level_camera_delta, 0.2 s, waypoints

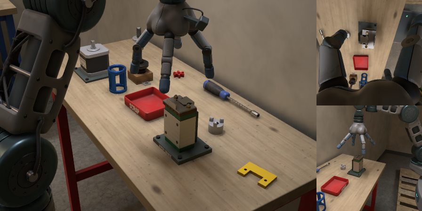R 28 369 815, 0 100 0, -99 0 15, 155, tips 0 -87 158, 124 0 138, 0 88 158, -124 0 138. Camera 1396, 0 50 87, 100 1 0

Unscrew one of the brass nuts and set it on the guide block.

R501503500500515500482t500511499i501500500m500489499r499500500
